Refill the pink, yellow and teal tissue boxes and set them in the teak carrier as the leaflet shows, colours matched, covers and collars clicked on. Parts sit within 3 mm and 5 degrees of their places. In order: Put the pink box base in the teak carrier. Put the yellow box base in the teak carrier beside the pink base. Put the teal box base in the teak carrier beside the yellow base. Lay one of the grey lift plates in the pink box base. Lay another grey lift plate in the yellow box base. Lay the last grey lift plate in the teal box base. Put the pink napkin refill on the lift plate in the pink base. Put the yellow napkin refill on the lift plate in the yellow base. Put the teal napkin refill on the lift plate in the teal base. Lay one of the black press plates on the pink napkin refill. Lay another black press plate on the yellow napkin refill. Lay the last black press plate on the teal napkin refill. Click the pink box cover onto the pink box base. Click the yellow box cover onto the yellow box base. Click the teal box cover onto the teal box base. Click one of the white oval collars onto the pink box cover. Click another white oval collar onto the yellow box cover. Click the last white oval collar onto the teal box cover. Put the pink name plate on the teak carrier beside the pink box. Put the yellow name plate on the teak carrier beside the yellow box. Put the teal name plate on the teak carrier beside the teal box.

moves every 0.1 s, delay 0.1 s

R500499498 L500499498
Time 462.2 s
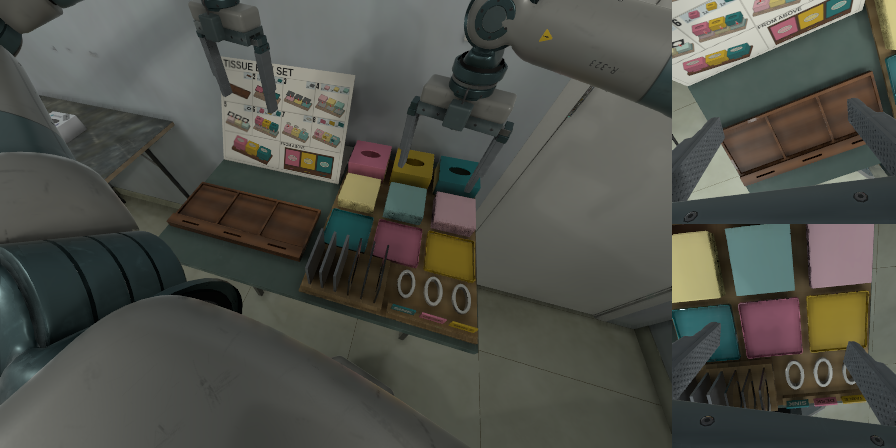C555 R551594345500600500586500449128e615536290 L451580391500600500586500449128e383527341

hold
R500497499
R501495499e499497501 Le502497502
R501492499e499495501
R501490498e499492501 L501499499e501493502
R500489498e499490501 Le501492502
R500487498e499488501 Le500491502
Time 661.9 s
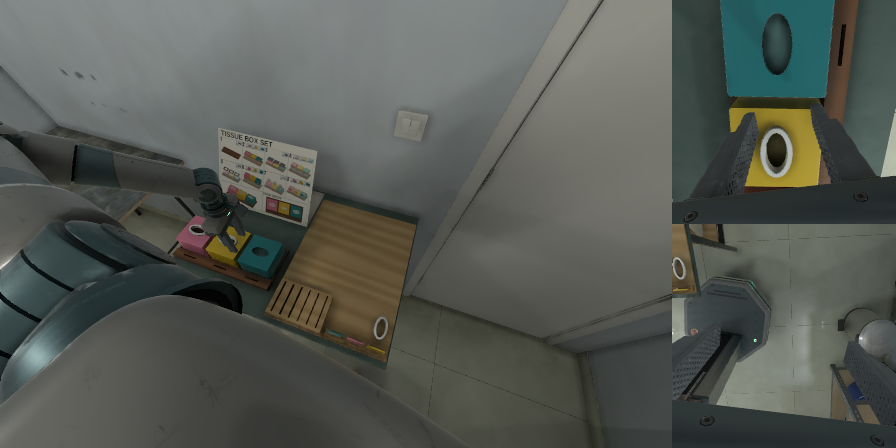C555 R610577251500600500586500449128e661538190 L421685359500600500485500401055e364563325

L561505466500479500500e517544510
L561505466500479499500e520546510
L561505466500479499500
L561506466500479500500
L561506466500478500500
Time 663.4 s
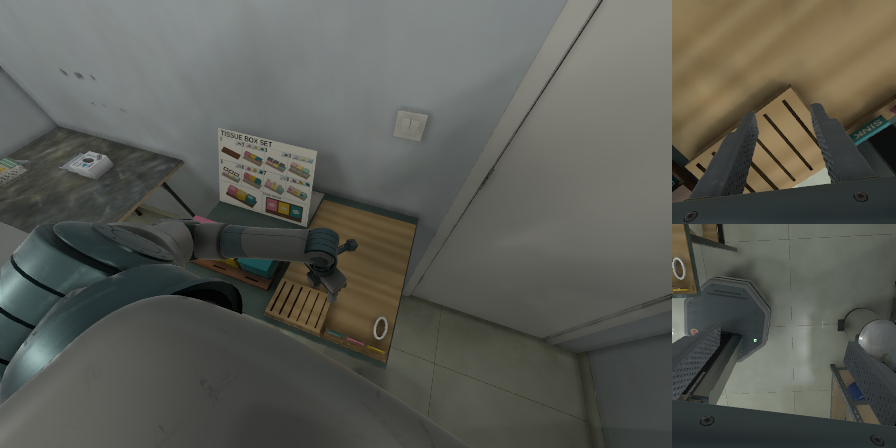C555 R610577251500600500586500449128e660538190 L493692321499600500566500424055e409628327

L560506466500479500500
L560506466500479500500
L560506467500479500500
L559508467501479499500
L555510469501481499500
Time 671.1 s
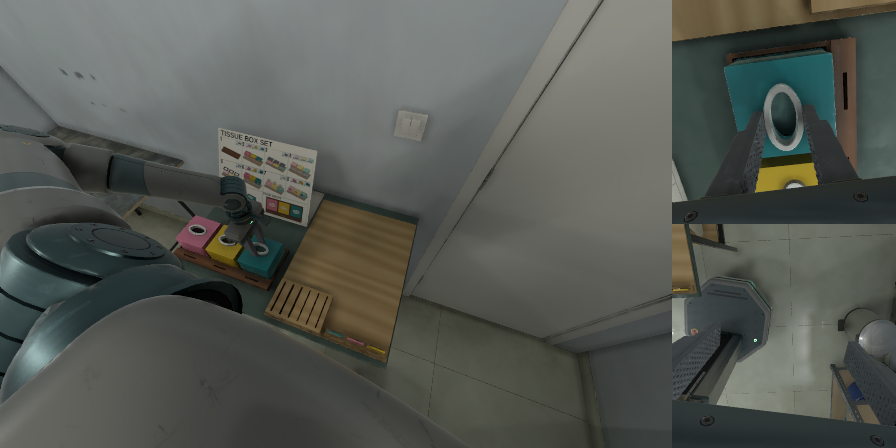C555 R610577251500600500586500449128e661538189 L436688357500600500468500405039e370573330

L500507499
L499505499
L500504498
L500504499
L500505499
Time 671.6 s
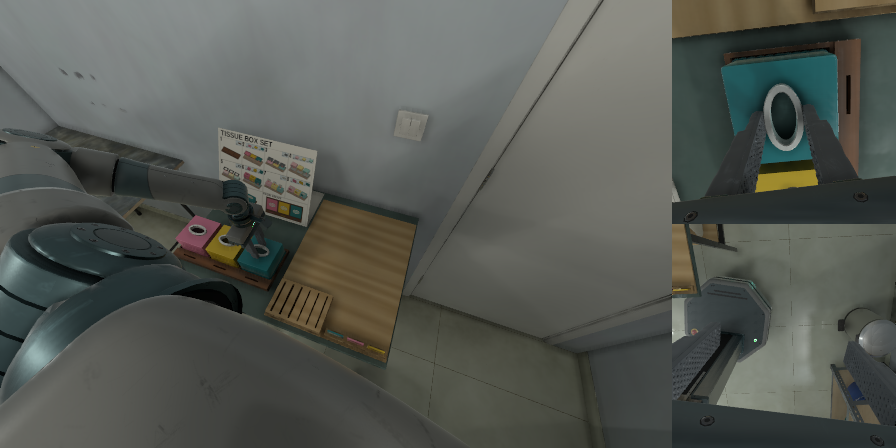C555 R610577251500600500586500449128e661538189 L436691357500600500470500405039e371574331

L499506499
L499506499
L499508498
L499509498
L498510498
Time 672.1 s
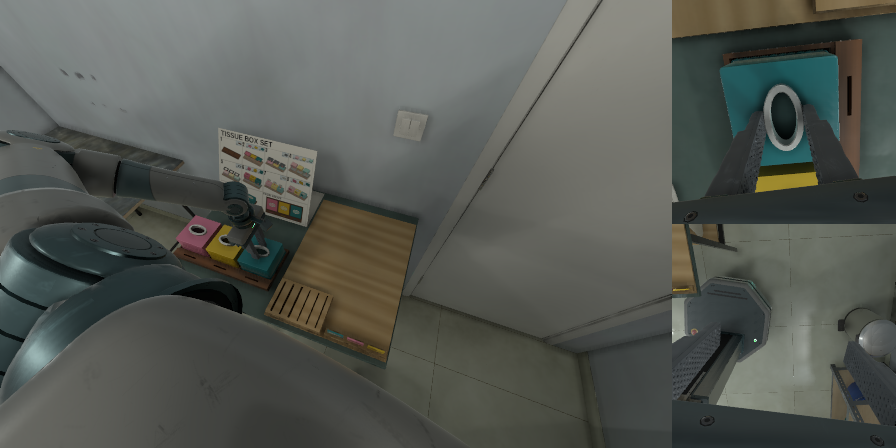C555 R610577251500600500586500449128e660538190 L436692357500600501470501405039e371575331

L499510498
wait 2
L499506498
L499503498
L500501499
L500499499
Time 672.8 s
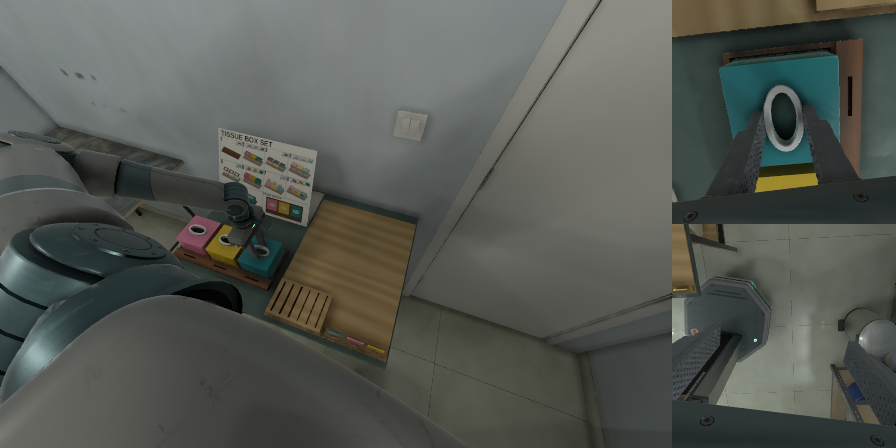C555 R610577252500600500586500449128e660538190 L436693357500600501470501405039e371576332

hold
L500499499500500500513
hold
hold
hold
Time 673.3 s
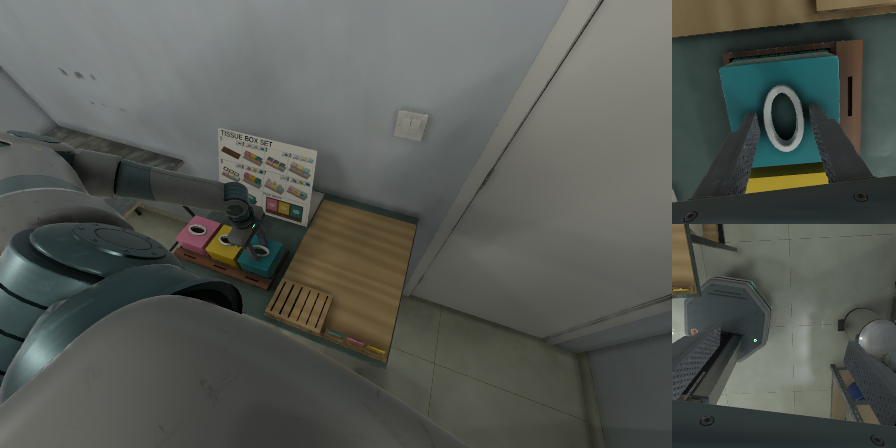C555 R610577251500600500586500449128e661538190 L436693357500600500470501405052e372575331

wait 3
L500499499
hold
L501499499
hold
hold
L501490497
L505481494
L515475485
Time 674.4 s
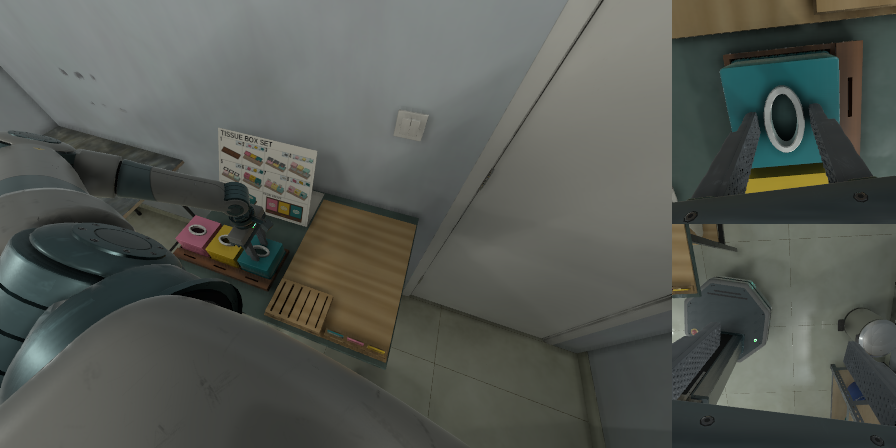C555 R610577251500600500586500449128e661538189 L436692356500600500470500405052e372575331

L529476474500501500476
L540484463
L548492457e520528512
L552500454e527537515
L553503453
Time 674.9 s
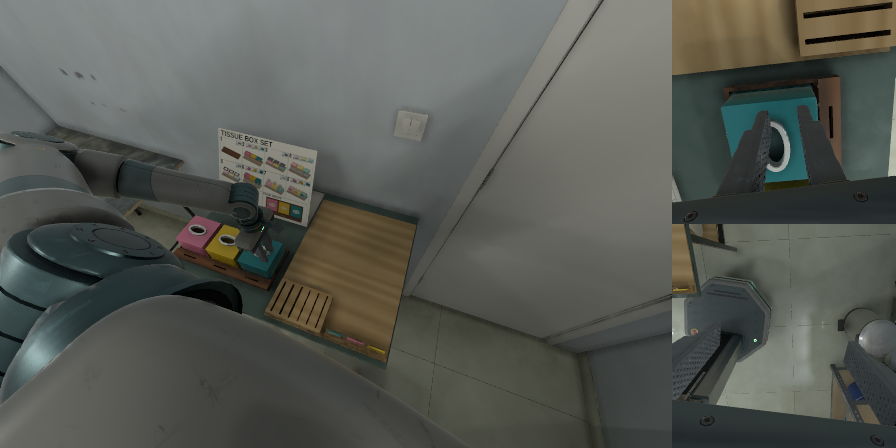C555 R610577251500600500586500449128e661538190 L447685347500600501469501405028e373578332

L553504452499501500500
L553505451
L553505451
L553505451500501500500
L553505452
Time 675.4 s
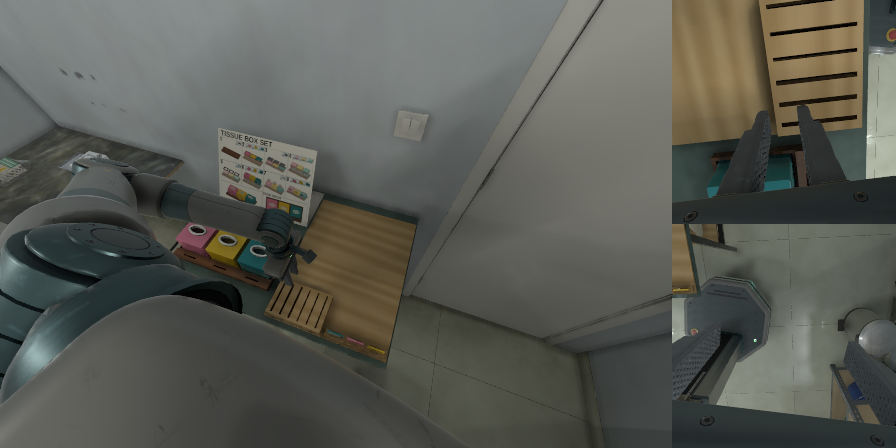C555 R610577251500600500586500449128e661538189 L467686330500600500469500405028e388597337

L554505453
L553505453500501500500
L553505452
L553505452
L553506452500501500500
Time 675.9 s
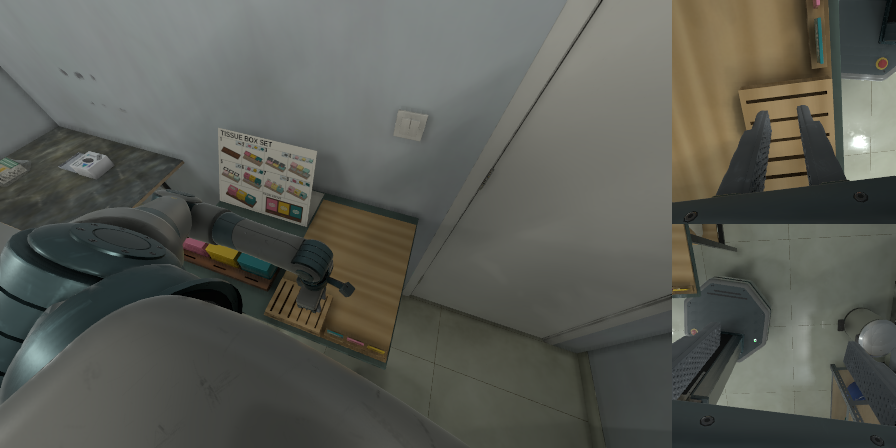C555 R610577251500600500586500449128e660538190 L489688311500600500468500405028e411619337

L552507453e568539483
L549509456e564534481
L538512465500501499500
L526514475
L513511486
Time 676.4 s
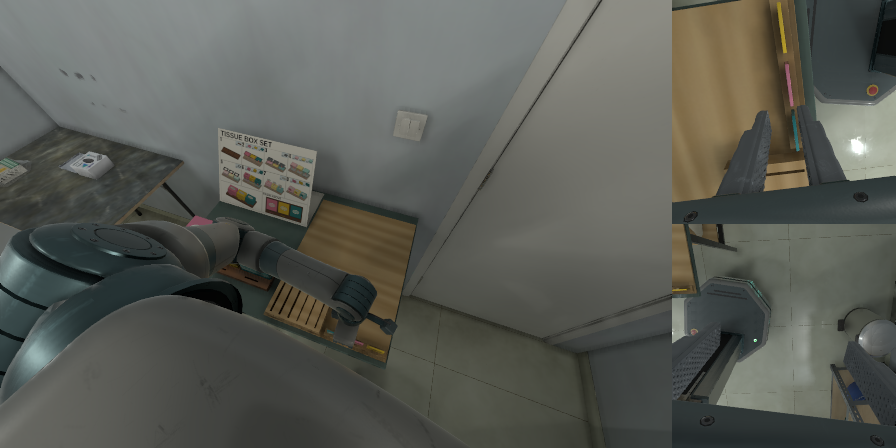C555 R610577251500600500586500449128e660538190 L510692292499600500467500406028e437635330

hold
hold
L499499499500500500500
L499499500
hold
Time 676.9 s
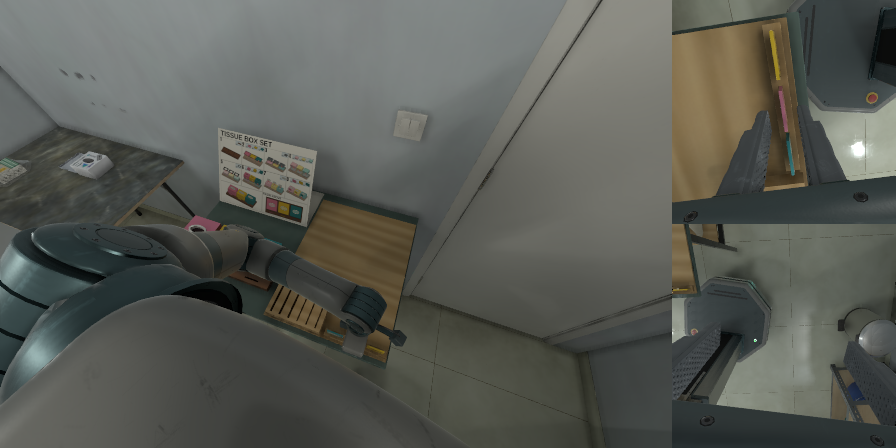C555 R610577251500600500586500449128e660538190 L515695288500600500466500406028e441638328

hold
hold
hold
L497500500
hold
hold
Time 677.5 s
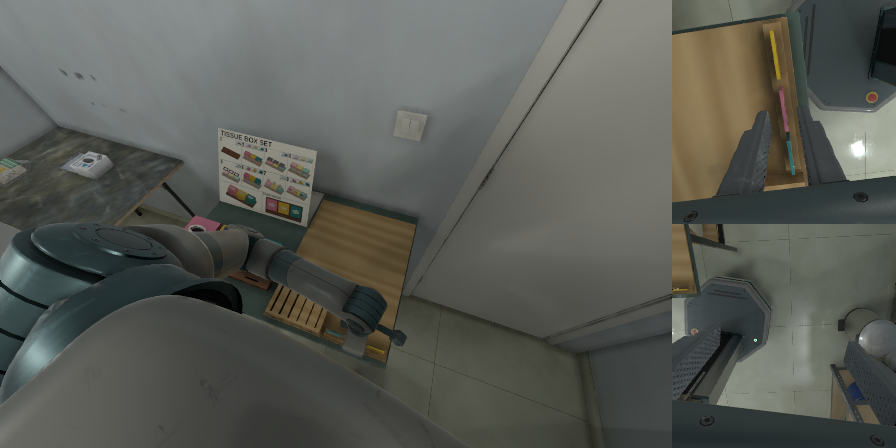C555 R610577251500600500586500449128e660538190 L515695288500600500466500406028e441638328

hold
L499506500
L498513500
L498518500
L498518500
L499515500
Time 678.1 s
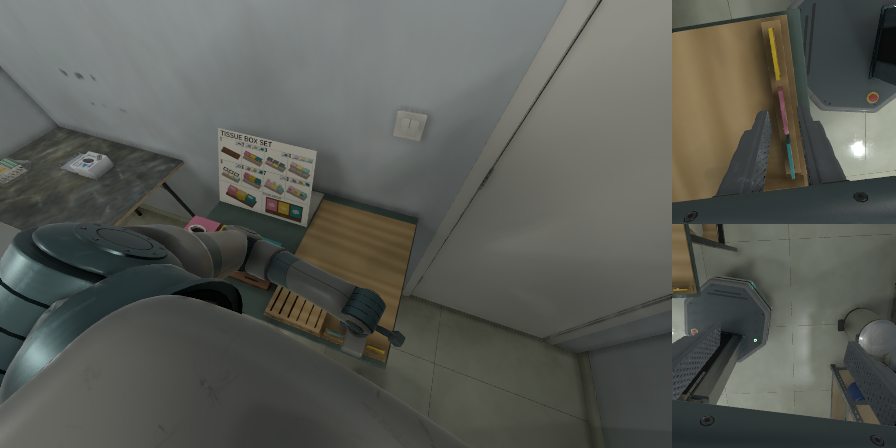C555 R610577251500600500586500449128e660538190 L514698288500600500466500406028e440638327

L499513500
L499509500
L499507500
hold
hold
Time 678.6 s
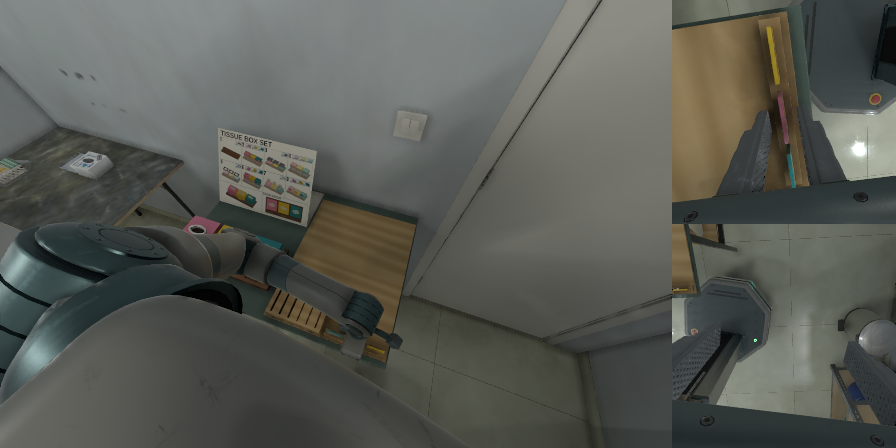C555 R610577251500600500586500449128e660538190 L514703288500600500466500406028e439639326

hold
L499499500500500500472
hold
hold
hold
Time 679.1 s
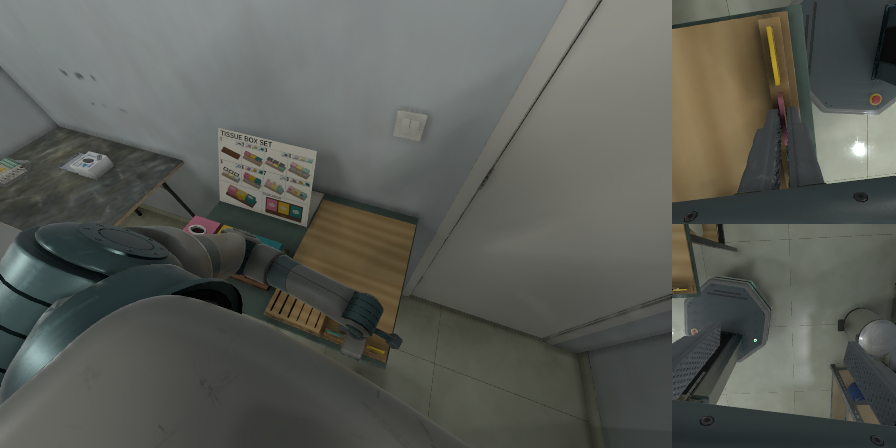C555 R610577251500600500586500449128e660538190 L514704288500600500466500406003e439639326

hold
hold
L498490499
L498480500
L495467501
L490460504
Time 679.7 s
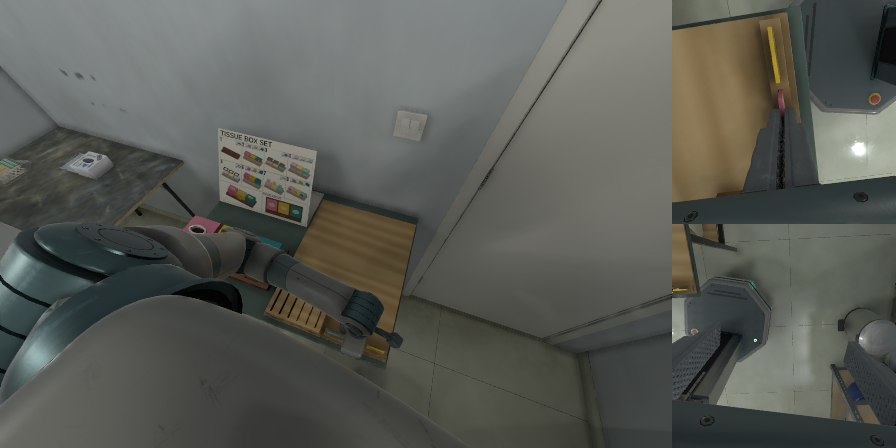C555 R610577251500600500586500449128e660538190 L514702288500600500466500406003e439639327

L476463511
L461471518
L447483525
L440492528
L436498530
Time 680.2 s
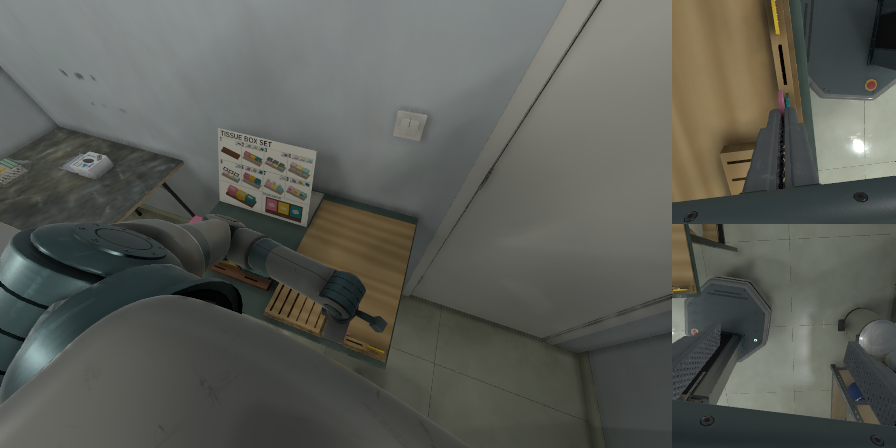C555 R610577251500600500586500449128e660538190 L502689294500600500466500406003e430633332

L436501530
L436502530
L436502530
L436501530e432440499
L436501530e436437496
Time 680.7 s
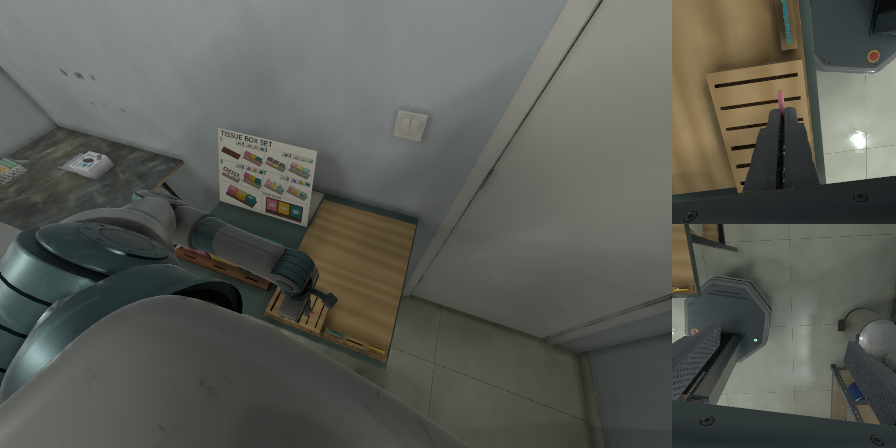C555 R610577251500600500586500449128e660538189 L477689306500600500466500406003e400615334

L436502531e443435494
L436502531
L436502531
L436502530
L436501530
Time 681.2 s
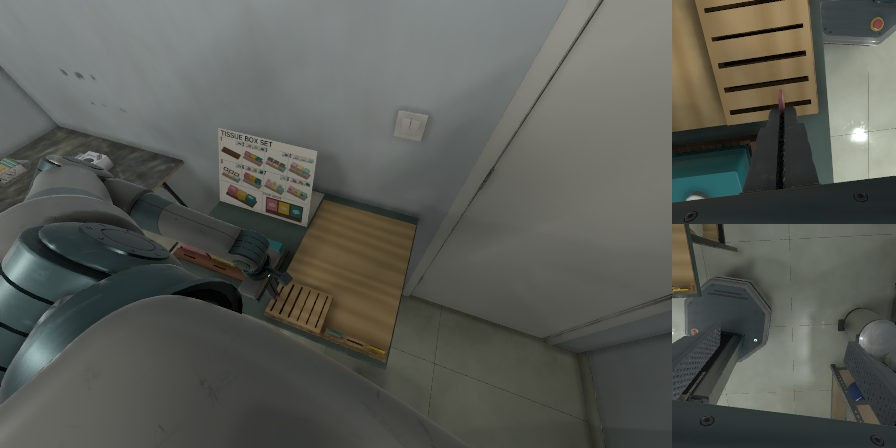C555 R610577251500600500586500449128e661538189 L451690319500600500466500406003e377589331

L436501530
L436501530
L436501531
L436502531
L436502531
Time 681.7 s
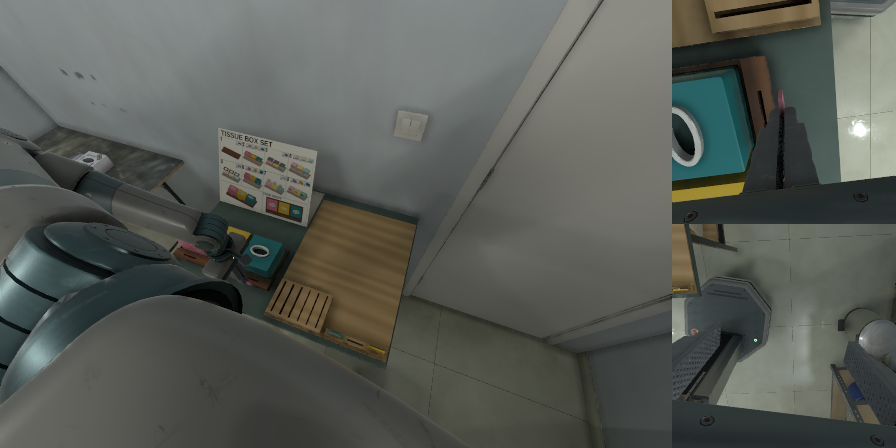C555 R610577251500600500586500449128e661538190 L425691331500600500466500406003e365567325

L437502530
L437501531
L437501530
L437501530
L436501530
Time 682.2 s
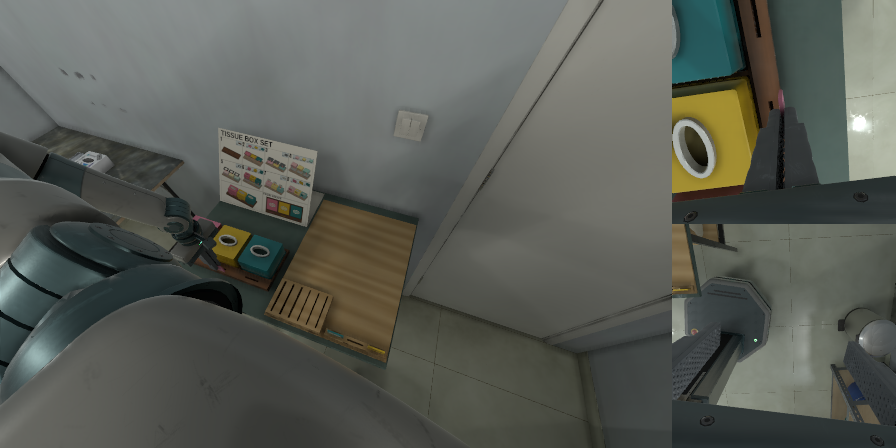C555 R610577251500600500586500449128e661538190 L400693344500600499466499406003e361554321

L437502531
L437503530
L441506529
L453509522
L467512515
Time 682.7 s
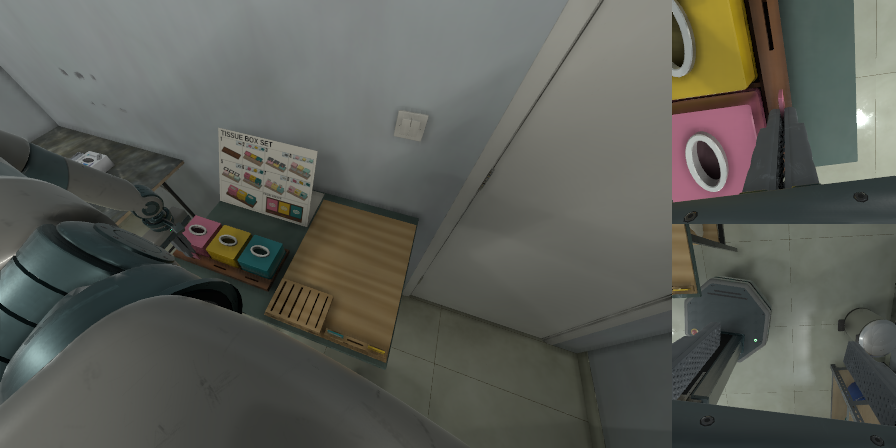C555 R610577251500600500586500449128e661538190 L375694356500600500466500406003e361551320

L482509508
hold
hold
hold
hold
hold
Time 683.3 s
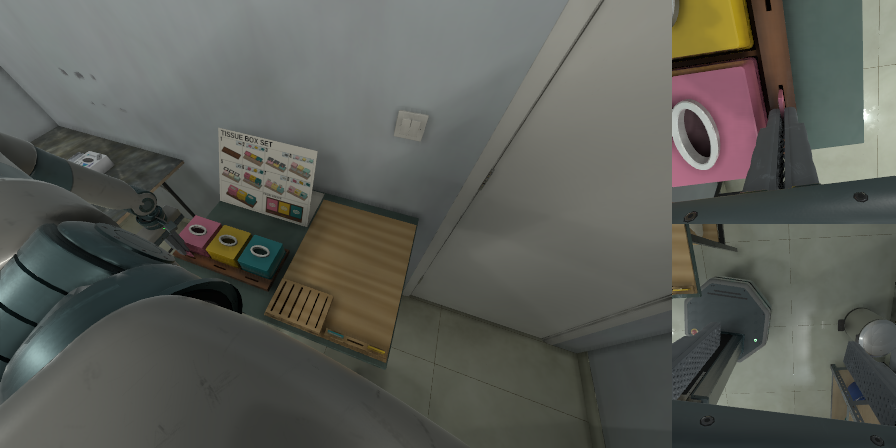C555 R610577251500600500586500449128e661538190 L368697359500600500466500406003e361554321

hold
hold
L502498498
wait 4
L500500499
L500502499
L500505499
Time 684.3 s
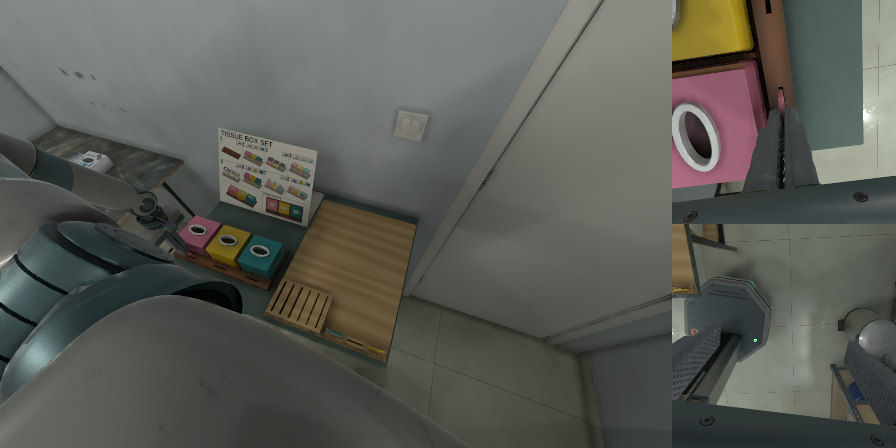C555 R610577251500600500586500449128e661538190 L369697359500600500466500406003e361554321

L500506499
L500507499
L500507499
L500507499
L500506499
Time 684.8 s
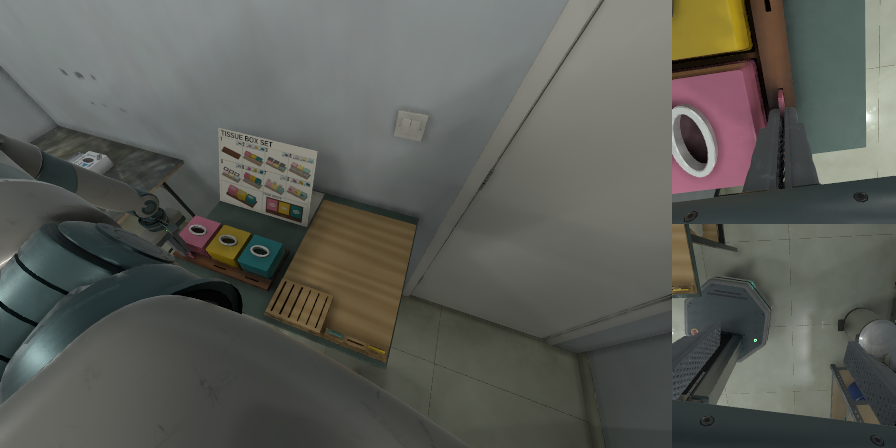C555 R610577251500600500586500449128e661538190 L369700359500600500466500406003e362557321

L500506499
L500506499
L500506499
hold
hold
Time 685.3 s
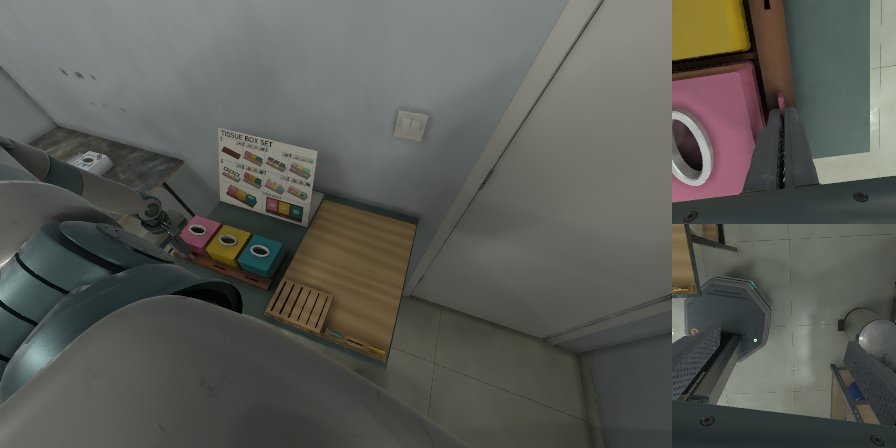C555 R610577251500600500586500449128e661538190 L369703359500600500466500406003e362559322

hold
hold
L500499499500500500513
hold
hold
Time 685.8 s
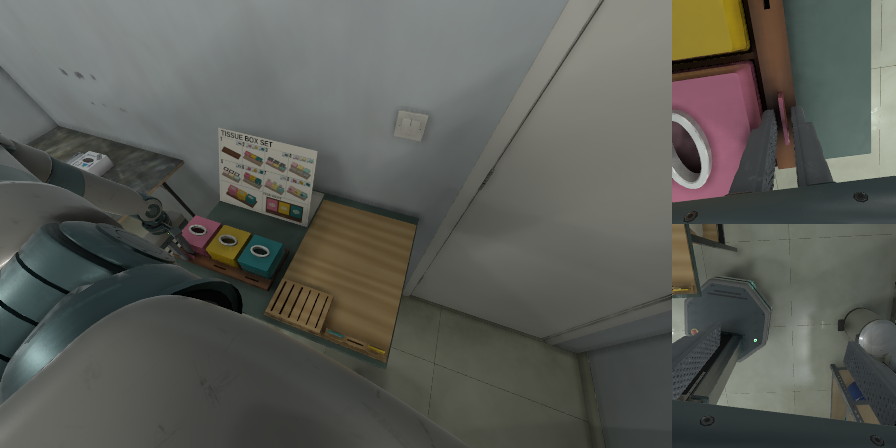C555 R610577251500600500586500449128e661538190 L369704359500600500466500406016e362560322

hold
L500494499
L500486499
L504475497
L511466494
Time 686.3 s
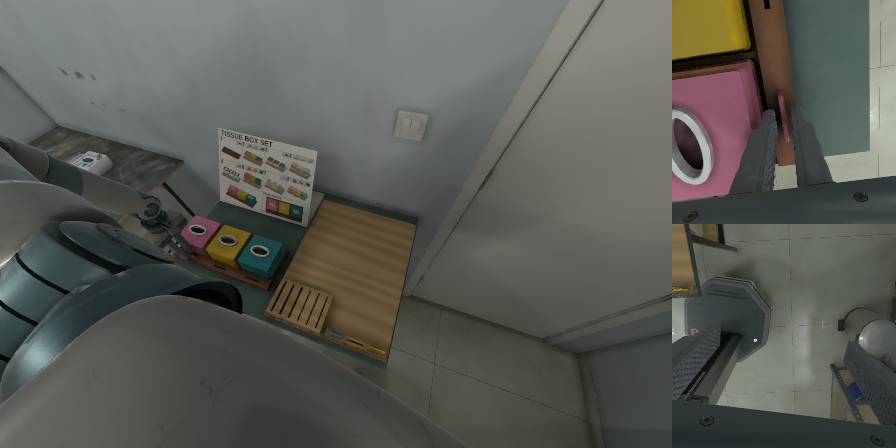C555 R610577251500600500586500449128e661538189 L369702359500600500466500406016e362559321

L523463488
L538469480
L552479474500500500512
L560489471
L563496469
